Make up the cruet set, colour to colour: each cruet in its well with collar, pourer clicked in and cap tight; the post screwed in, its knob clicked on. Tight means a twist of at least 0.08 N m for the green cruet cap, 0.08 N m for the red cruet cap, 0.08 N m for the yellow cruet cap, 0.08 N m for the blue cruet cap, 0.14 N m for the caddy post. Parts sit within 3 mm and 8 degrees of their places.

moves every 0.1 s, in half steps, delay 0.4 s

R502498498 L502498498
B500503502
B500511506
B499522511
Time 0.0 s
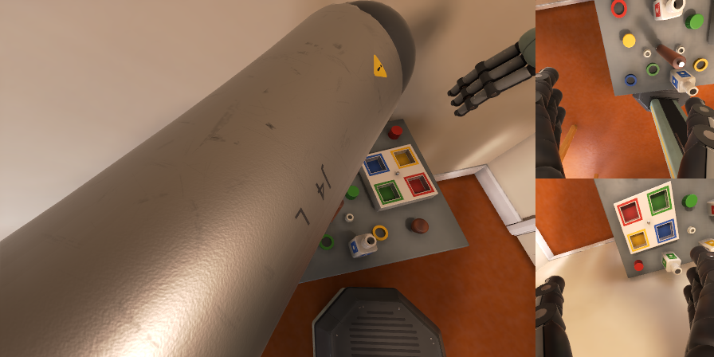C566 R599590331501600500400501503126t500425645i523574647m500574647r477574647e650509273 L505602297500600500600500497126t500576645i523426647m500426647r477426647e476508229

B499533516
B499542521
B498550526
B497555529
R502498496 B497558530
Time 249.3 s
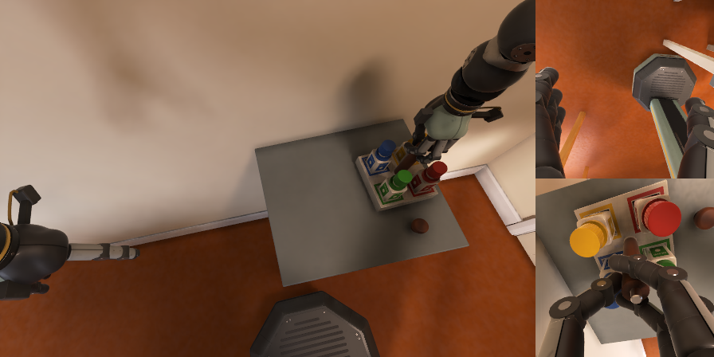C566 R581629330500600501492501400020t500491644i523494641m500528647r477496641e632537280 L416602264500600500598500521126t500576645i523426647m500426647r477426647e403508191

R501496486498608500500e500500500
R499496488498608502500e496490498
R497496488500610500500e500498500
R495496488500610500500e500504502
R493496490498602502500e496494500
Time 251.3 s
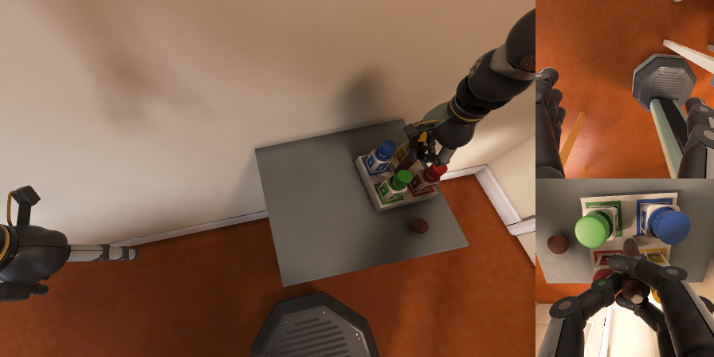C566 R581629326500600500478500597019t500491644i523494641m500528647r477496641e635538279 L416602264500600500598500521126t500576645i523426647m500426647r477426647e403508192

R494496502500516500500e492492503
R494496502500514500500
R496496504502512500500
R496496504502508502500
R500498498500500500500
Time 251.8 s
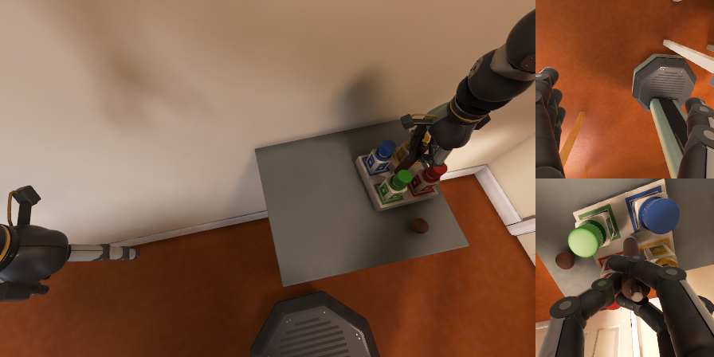C566 R581629325500600500502500600019t500491644i523493641m500528647r477496641e635538279 L416602264500600500598500521126t500576645i523426647m500426647r477426647e403508192

hold
hold
hold
hold
Rt500518491i500499499m500477493
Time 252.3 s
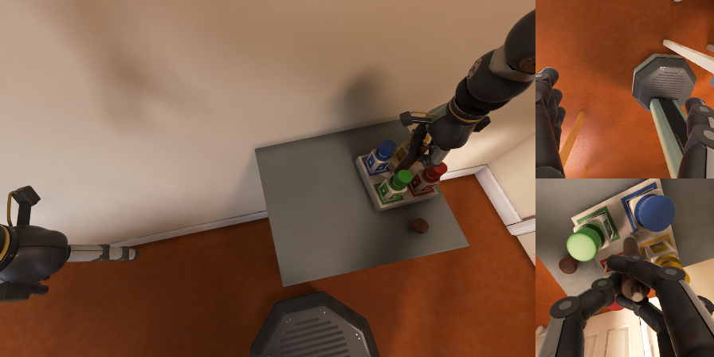C566 R581629325500600500509500600019t500492643i523493641m500528647r477496641e634538279 L416602264500600500598500521126t500576645i523426647m500426647r477426647e403508192

R498498500500506500500
R498498500500510500500
R498498500500510502500
R498498500500510502500
R500498498500500500500
hold
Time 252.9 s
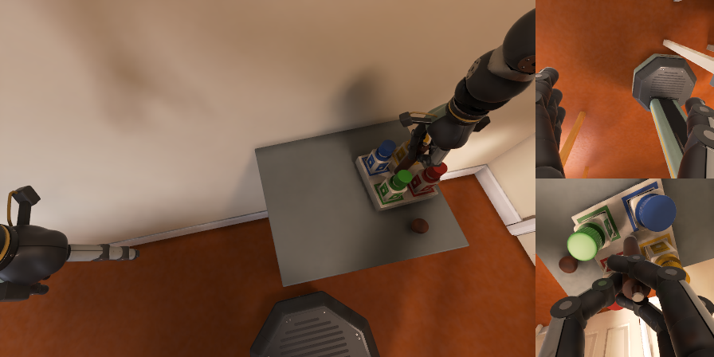C566 R581629325501600500510500600019t500492644i523492640m500529647r477496641e634538279 L416602264500600500598500521126t500576645i523426647m500426647r477426647e403508192

hold
hold
hold
Rt500514492m500480494
Rt500506497m500491498
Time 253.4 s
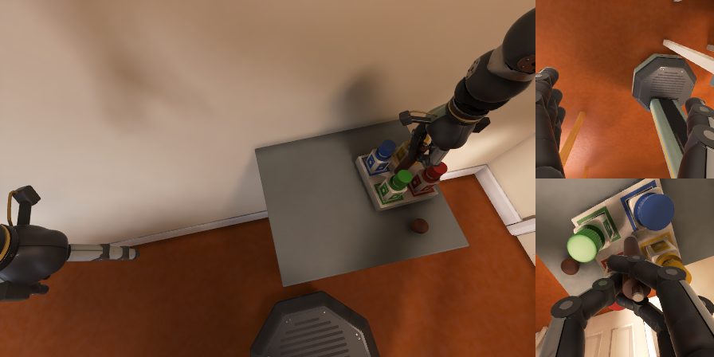C566 R581629325501600500512500599019t500492644i523493640m500529647r477496641e634538279 L416602264500600500598500521126t500576645i523426647m500426647r477426647e403508192

Rt500499500i500501500m500500501
R500498498500500500500m500501500r500501500
Rt500499500r500502500
R502500498i500502500m500500499
Rt500498500i500503501m500502500r500503501
R502494498t500492500i500512503m500506500r500510502
R502474498t500486500i500523505m500509500r500519504
R502450496500496500500t500484500i500530504m500510499r500523504e497468488
R505438480500480500500t500488501i500528503m500506500r500519504e502454476
R509440461500462500500t500497501i500525502m500499500r500509503e514460469
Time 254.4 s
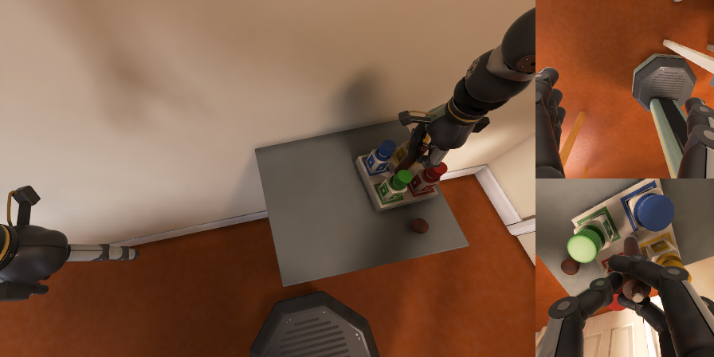C566 R581629325501600499512500599025t500489644i523495640m500532647r477498641e634538279 L416602264500600500598500521126t500576645i523426647m500426647r477426647e403508192

R513464449500444500500t500497500i500509501m500501500r500507501e526482468
R514488447500432500500t500495500i500503501m500504500r500507500e530498472
R513508449500428500500t500491500i500501501m500508500r500510500e527506478
R511516453500428500500t500490500i500503501m500509500r500510500e525510482
R511530455500428500500i500503500m500505500e525518484
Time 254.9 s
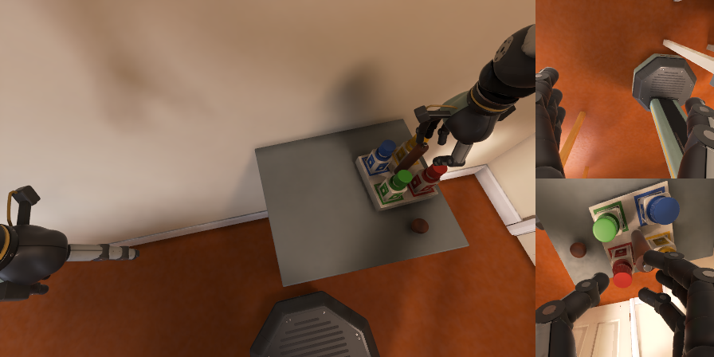C566 R582616320501600500492500600048t500475645i523531646m500540647r477522647e636530274 L416602264500600500598499521126t500576645i523426647m500426647r477426647e403508192

R511544455500428500500m500502500e523522488
R513558455500428500500m500499500r500502500e520528493
R513568453500430500500m500498500e520532495
R511584455500436500500m500497500e516538501
R509596457500444500500m500497500e515552507
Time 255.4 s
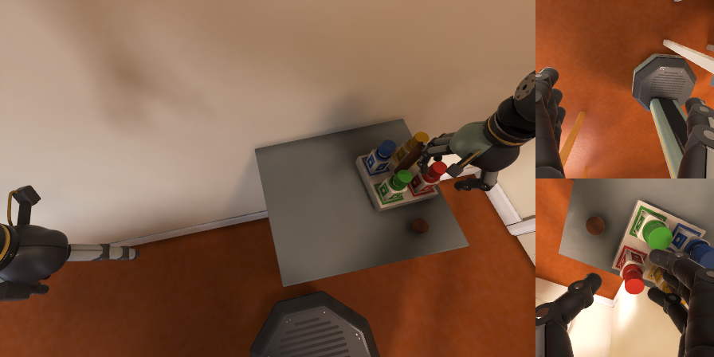C566 R585620308500600501436500577064t500466645i523533647m500548647r477532646e644532267 L416602264500600500598499521126t500576645i523426647m500426647r477426647e403508192

R510598463500458500500m500497500e515564509
R508590469500470500500m500497500e511566509
R505568480500482500500m500497500e503548510
R503546488500490500500m500496500e504534506
R502522494
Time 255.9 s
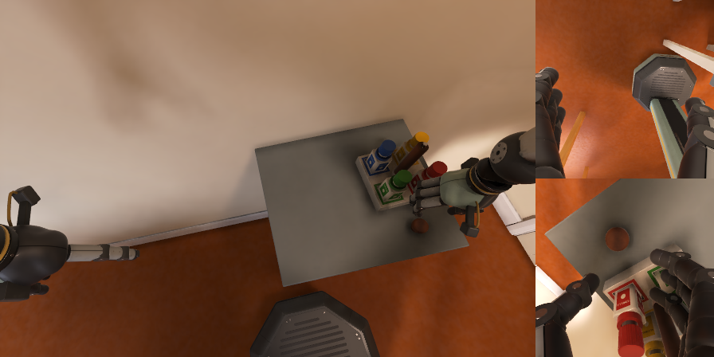C566 R588643295500600500402500522064t500464645i523534646m500546647r477534646e649542266 L416602264500600500598499521126t500576645i523426647m500426647r477426647e403508192

Rm500496500
hold
Rm500497500
R500500498m500497500
R502512498m500496500e504516500
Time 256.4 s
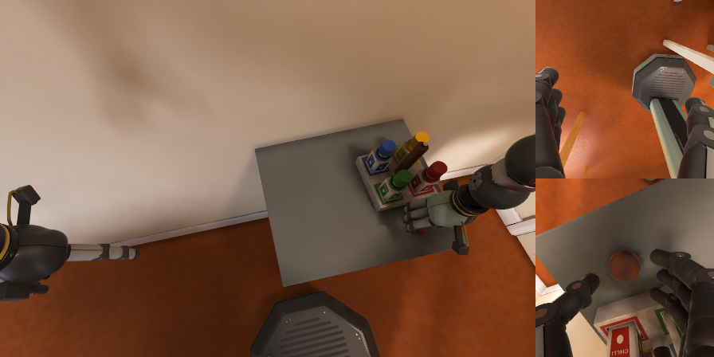C566 R589657292500600500400500509059t500464645i523534646m500541647r477534646e651554268 L416602264500600500598500521126t500576645i523426647m500426647r477426647e403508192

R506524496t500502500i500498500m500499500r500498500e504524500
R506528496t500505500i500495500m500496500r500495500e502518502
R502526498502502502500t500509500i500492500m500493500r500492500
R500516498502500500500t500511500i500489500m500490500r500489500
Rt500512500i500488500m500488500r500488500
Rt500507500i500495500m500488500r500495500
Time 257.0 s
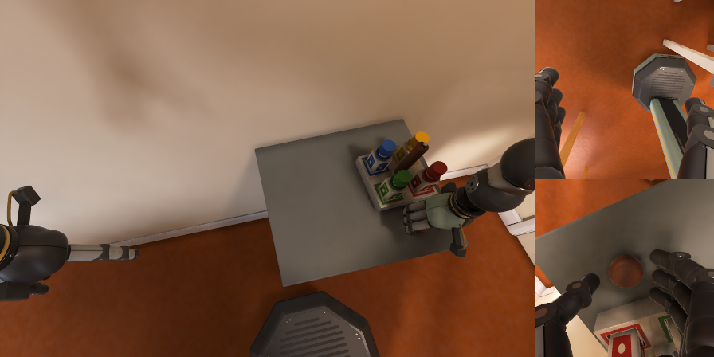C566 R590661291500600500400500509054t500464645i523534646m500537647r477533646e651557268 L416602264500600500598500521126t500576645i523426647m500426647r477426647e403508192

Rt500505500i500495500m500494500r500495500
Rt500503499i500499500m500498499r500499500
Rt500508497i500497499m500496498r500497499
Rt500513495i500496498m500493497r500496498
Ri500495498m500491497r500495498
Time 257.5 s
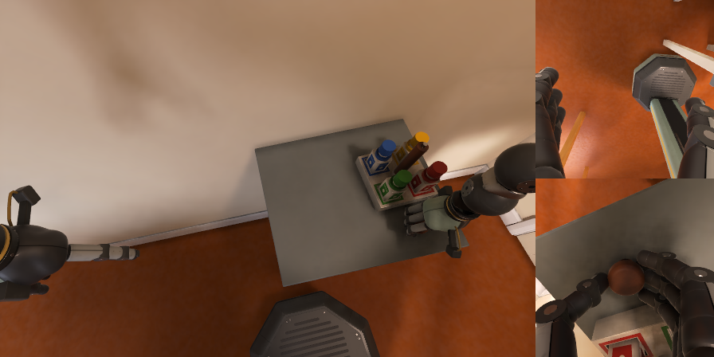C566 R590664291500600500400500509034t500475645i523521647m500527648r477521647e651559268 L416602264500600500598500521126t500576645i523426647m500426647r477426647e403508192

Rt500511497i500496499m500488497r500496499
R500494500m500486497
R500474500r500497500
R498448502m500485497
R497422512t500510497i500498500
R494404524
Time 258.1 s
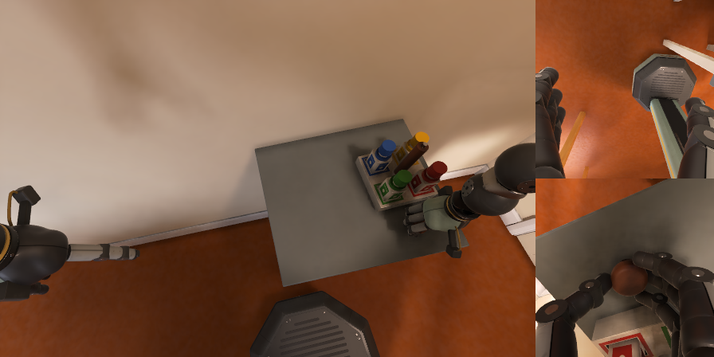C566 R590664291500600500400500510033t500479644i523517645m500529647r477517645e651559268 L416602264500600500598500521126t500576645i523426647m500426647r477426647e403508192

R490394535500498500500e492452501
R489394541e480436505
R487400551e471426510
R484404559e461422515
R482408563e453420515
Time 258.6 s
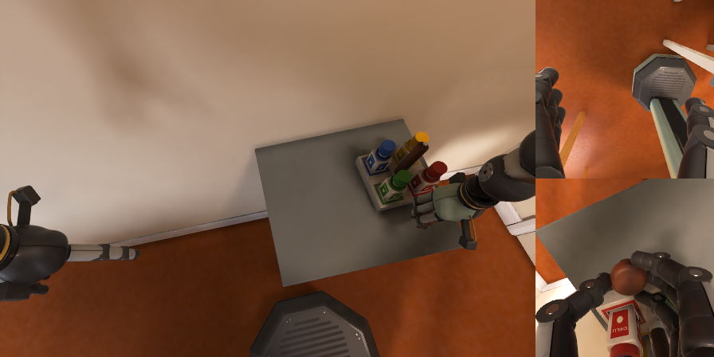C566 R589648294500600501400500509032t500478644i523515645m500529647r477516645e652554266 L416602264500600500598500521126t500576645i523426647m500426647r477426647e403508192

R484414567e449430515
R483430571e443440520
R481450571e437448524
R484476563500500500500e448468526
R491498545
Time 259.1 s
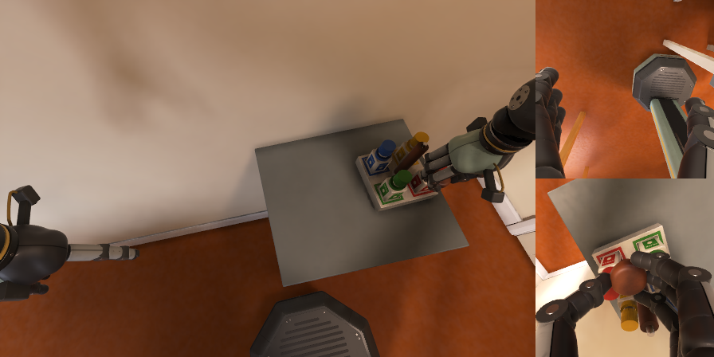C566 R585622309500600501400500509032t500478644i523515645m500528647r477516645e644534268 L416602264500600500598500521126t500576645i523426647m500426647r477426647e403508192

R497506520
R500502504
hold
hold
hold
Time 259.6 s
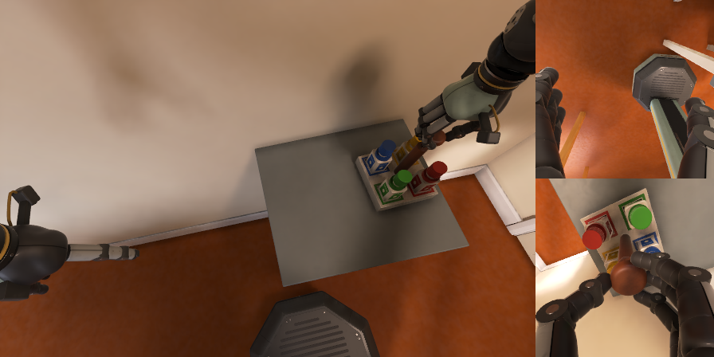C566 R581611327500600500400500509032t500478644i523515645m500528647r477516645e631524274 L415602264500600500598500521126t500576645i523426647m500426647r477426647e403508192

R502502500
R504506500
R504506500
R504506500
R502506500
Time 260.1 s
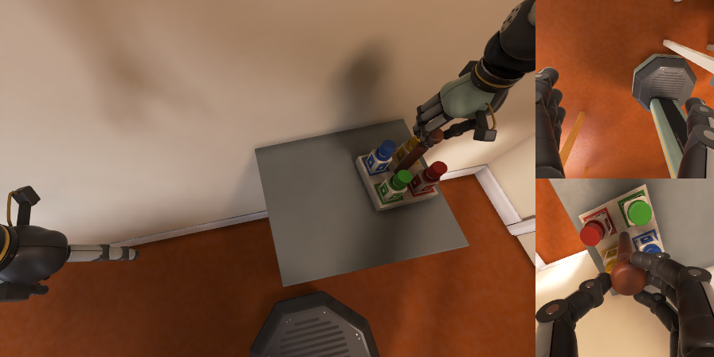C566 R581612327500600500400500509032t500478644i523515645m500528647r477516645e631524274 L416602264500600500598500521126t500576645i523426647m500426647r477426647e403508192

R500508498
R500508498
R502508498
R502508498
R500508496
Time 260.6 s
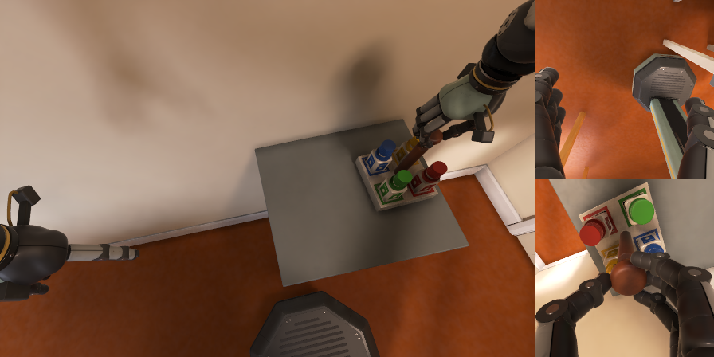C566 R582613328500600500400500509032t500478644i523515645m500528647r477516645e631525275 L416602264500600500598500521126t500576645i523426647m500426647r477426647e403508192

hold
hold
hold
R504500498t500517494i500495498m500482495r500494498
R506504498t500522491i500492497m500479493r500491496
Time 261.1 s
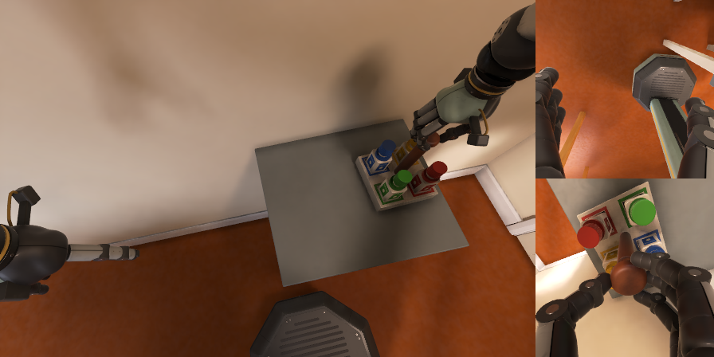C566 R581616328500600500400500509032t500478644i523515645m500528647r477516645e631526275 L416602264500600500598500521126t500576645i523426647m500426647r477426647e403508192

R506506498t500522491m500478493
R504508498t500522491m500477493
R502510498m500476493
R504512498r500495499
R504516498
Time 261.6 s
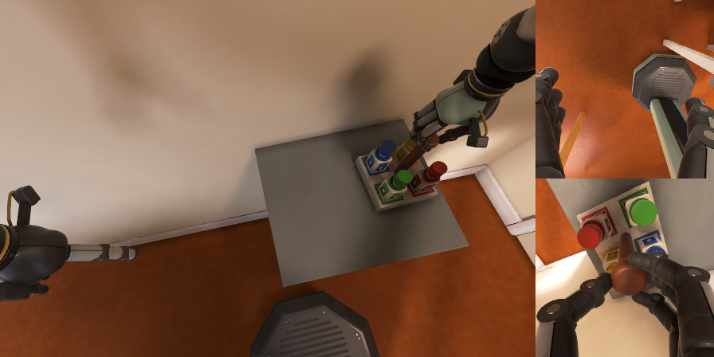C566 R582617328500600500400500509031t500480644i523512644m500529647r477513644e632527275 L416602264500600500598500521126t500576645i523426647m500426647r477426647e403508192

R504520500
R504522498t500523489i500494498m500480495r500494498
hold
hold
R504512500t500518493i500496499m500485497r500495499
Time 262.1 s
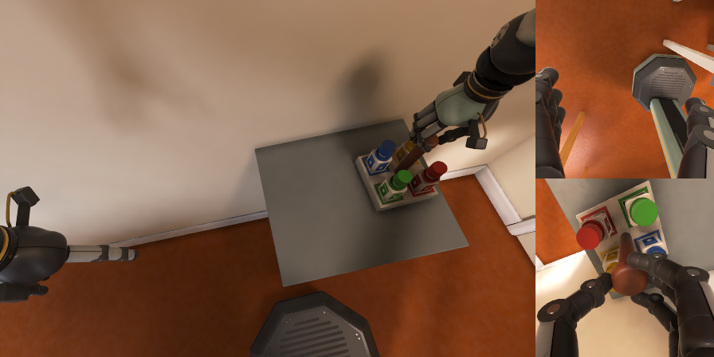C566 R582618328499600501400499509031t500480644i523512644m500529647r477512644e632527275 L415602264500600501598499521126t500576645i523426647m500426647r477426647e403508192

R504504498t500506499i500499500m500494500r500498500
R504504498t500499500i500501500m500499500r500501500
Rm500501500
Rt500499500i500501500r500501500
Rt500499500i500501500r500501500
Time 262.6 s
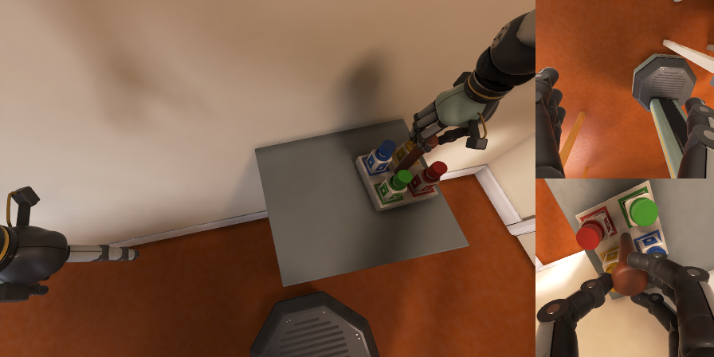C566 R582618328499600501400499509032t500480644i523512644m500530647r477512644e632528275 L416602264500600500598499521126t500576645i523426647m500426647r477426647e403508192

Rt500497500i500503501m500502500r500504501
Rt500492500i500512501m500506499r500512501
Rt500487500i500521502m500510499r500521502
Rt500489500i500525502m500508499r500524502
Ri500518502m500503500r500516502
R500492496t500497500i500505501m500499500r500504501
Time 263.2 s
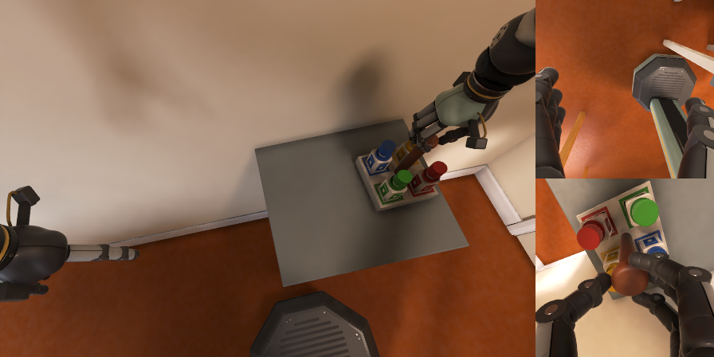C566 R582618328500600501400500509038t500477644i523513644m500533647r477514644e632528275 L416602264500600500598499521126t500576645i523426647m500426647r477426647e403508192

R501470490500498500500t500496500i500501500m500501500r500501500
R504448476t500495500i500501500m500503500r500501500e509476479
R512450437m500502500e531480460
R519464400e555496446
R524476386500502500500m500499500e562510442
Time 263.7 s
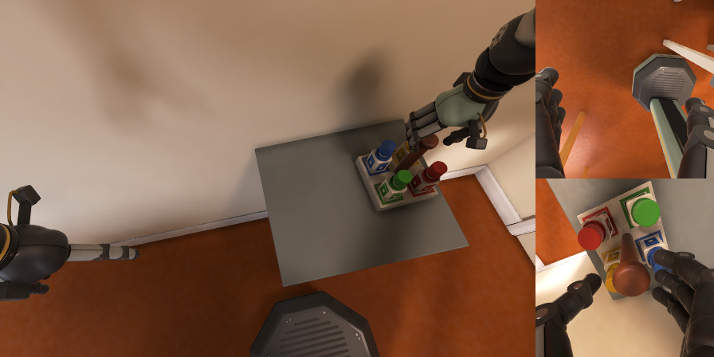C566 R582618328500600500400500509056t500466644i523538646m500540647r477537647e632528275 L416602264500600500598500521126t500576645i523426647m500426647r477426647e403508192

R523480390m500498500e557516446
R518486415m500497500e539512459
R512492443m500497500e522502472
R504496468e509498485
hold
